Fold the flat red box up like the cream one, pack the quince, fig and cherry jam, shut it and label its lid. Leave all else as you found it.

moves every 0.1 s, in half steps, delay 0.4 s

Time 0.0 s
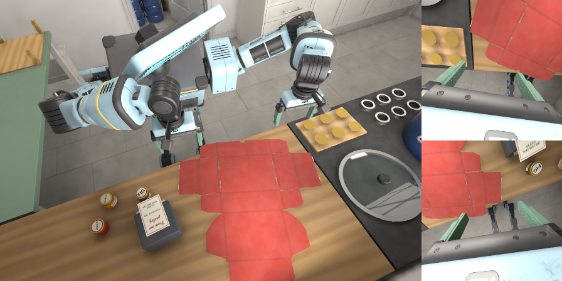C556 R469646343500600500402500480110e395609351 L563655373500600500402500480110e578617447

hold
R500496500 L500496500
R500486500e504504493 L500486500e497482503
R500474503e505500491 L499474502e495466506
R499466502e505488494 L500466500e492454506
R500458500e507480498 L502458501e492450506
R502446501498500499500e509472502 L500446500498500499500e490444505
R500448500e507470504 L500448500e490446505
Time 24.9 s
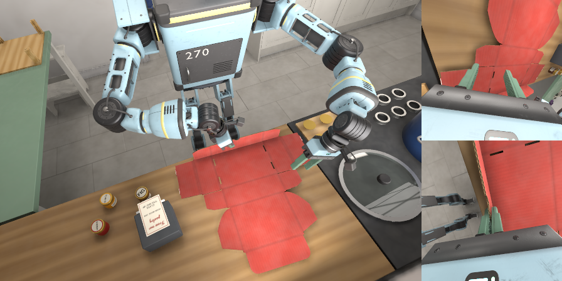C556 R510689371538592510526500403002e414634368 L571680339455588488414453478056e608625421

R506512502499500507500 L452468488501500496500
R510514504497500513500 L445456487501500496500e486472477
R512516505496496517500 L431462485
R509512502497496513500 L425478483
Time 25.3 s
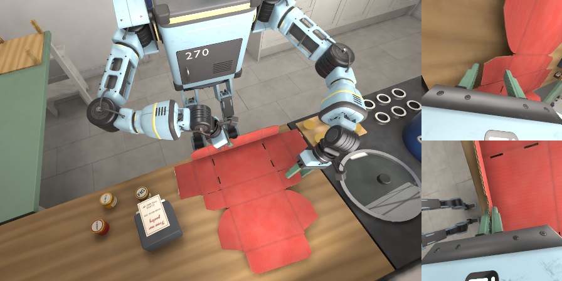C556 R509687370545589512526500403002e408635369 L565691337455588488414453478056e603632419

L424500481
L429526484
R499506502 L445548487
L467544492500500500500
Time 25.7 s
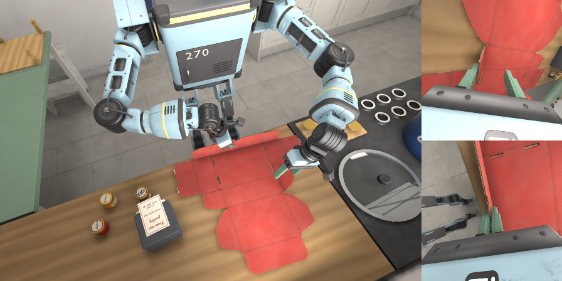C556 R511689371536593509525500403002e414634368 L553683333457590489413456477056e599627414

L484522497
L509482502
L533440508e536466510
L548420524497508497500
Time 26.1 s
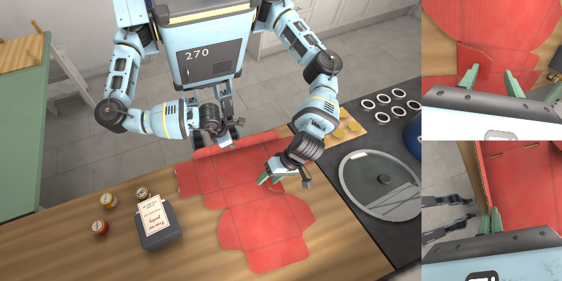C556 R511690370536593509525500403002e415634368 L539690330457590489413456477056e590630408

L547426549491524495500
L537454577484542494500
L522478593478556492500
L513498601477564490500
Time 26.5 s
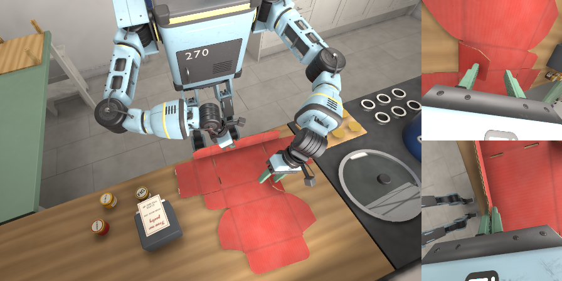C556 R511689370536593509525500403002e415634368 L543683331458590488413456478056e591628408

L510504604474570491500e558496561
L509504606472572489500e556492564
L510502604472572489500e547494565
L512502606475572489500e543494566
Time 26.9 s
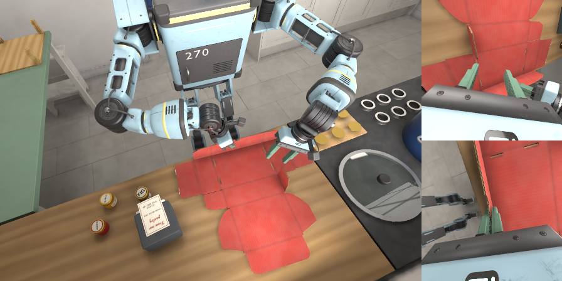C556 R511690370536593509525500403002e415634368 L549674349460591490409461515056e607624419

L510502604475568489500e539492568
L509508606475566489500e536492571
L506512606477564490500e533492571
L500536595482550493500
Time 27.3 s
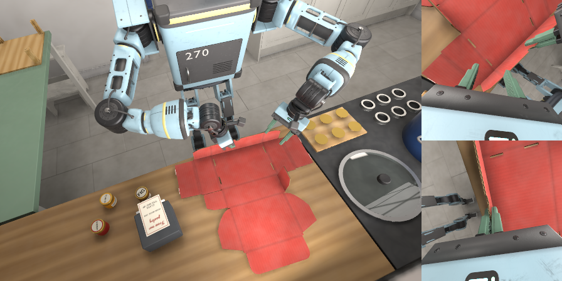C556 R511689370536593509525500403002e415634368 L551675371463593492429478566056e619623434

L491570569490526496500
L493582523497510500500
L505568470
L514542432
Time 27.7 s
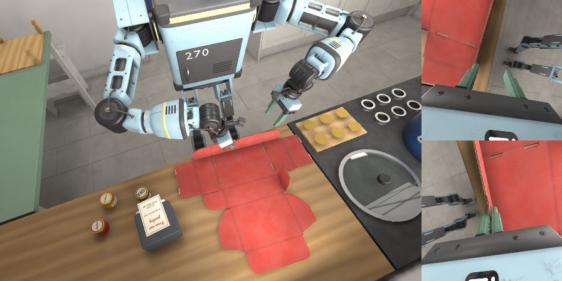C556 R511690370536593509525500403002e415634368 L552677394467594491468497595056e627621449

L513518418
L496502417
L468498424498498499500e465506430
L441498443
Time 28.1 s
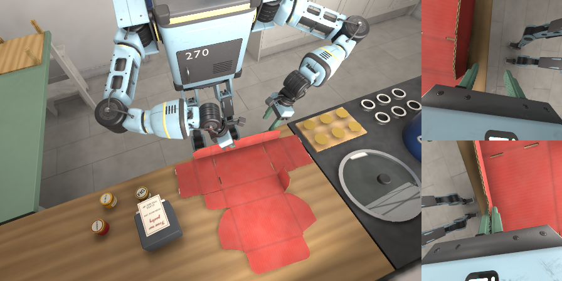C556 R511690371536593509525500403002e415634368 L552692396467594492475500597056e627627453

L423498473
L419500501
L427500524
L451500526
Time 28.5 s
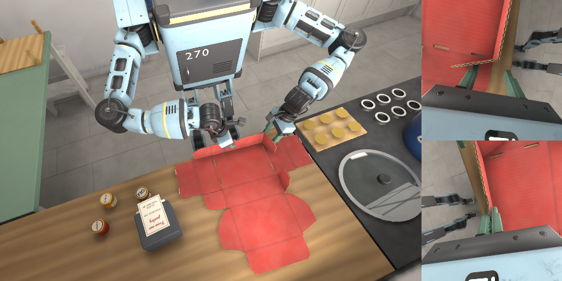C556 R511690370536593509525500403002e415634368 L549693379467594492475500597056e621630440

L477500514
L486490498
L472474489
L459462483
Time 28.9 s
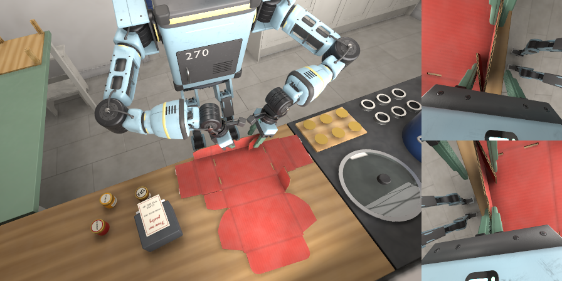C556 R511690370536593509525500403002e415634368 L533693380467594491474500597056e613633430

L456460480
R499506502499500504500 L473480482e478488473
L500514482
L512530486
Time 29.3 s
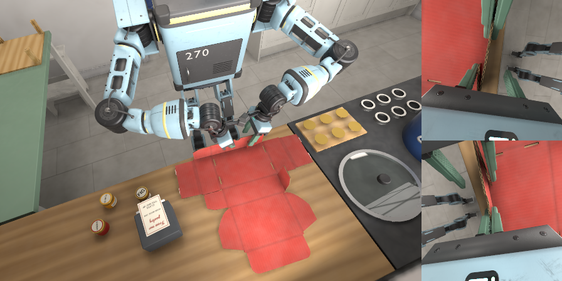C556 R511690371535593509526500403002e415634368 L527689379467594491474501597056e610633426

L510520495
hold
hold
hold
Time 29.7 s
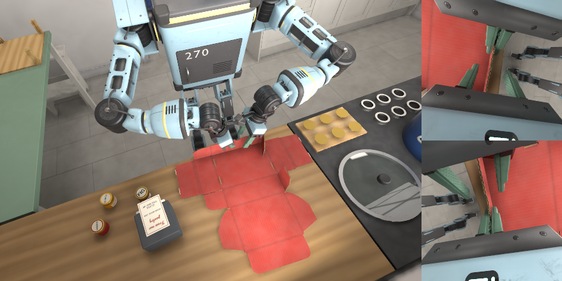C556 R511690371536593509526499403002e415634368 L523688375467594491474500597056e606632421

hold
hold
R500500500500500500500
hold
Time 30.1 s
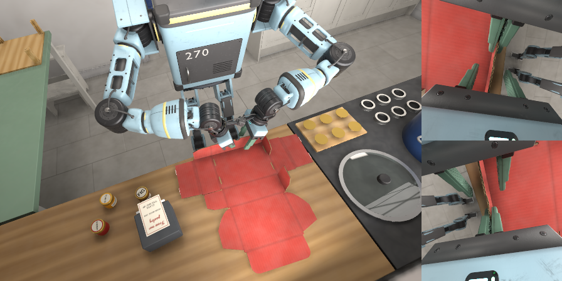C556 R511690371536593509526499403002e415634368 L524690374467594491474500597056e606633422

hold
hold
hold
R500500500500500500540 L500500500500500500460
R500500500500500500540 L500500500500500500460
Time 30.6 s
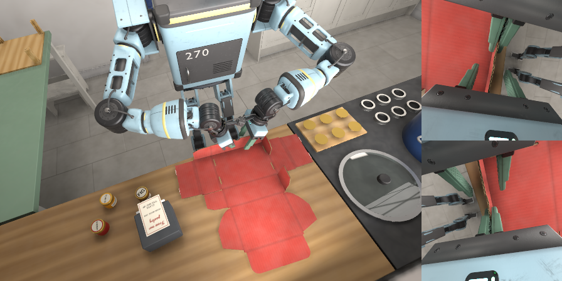C556 R511690371536593509526499403002e415634368 L524690374467594491474500597056e606633422

R500500500500500500540 L500500500500500500460
R500500500500500500536
hold
L500502500500500500460
L500502500500500500464
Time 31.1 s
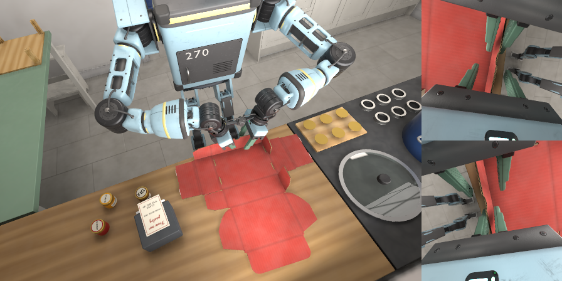C556 R511690371536593509526499403019e415634368 L524689374467594491474500597056e606633422

hold
hold
hold
R487502499502500504500
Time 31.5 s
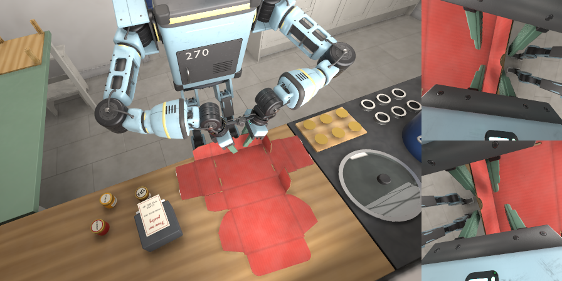C556 R511690371536593509526499403055e415634368 L524689374467594491474500597022e606633422

R456508496502500507500
R424512490500500506500
R395514483499500504500
R386512473
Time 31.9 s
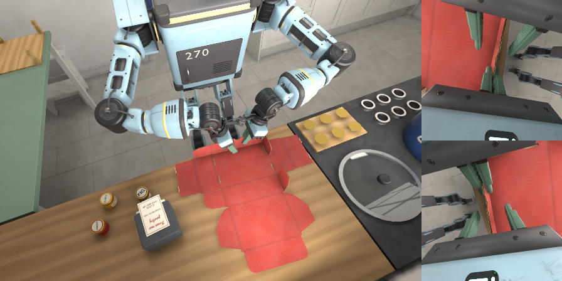C556 R511690371536593509526499403055e415634368 L524689374467594491475501597002e606633422

R398510456e414480529
R427510437e450480518
R479506421
R524502417 L500502500
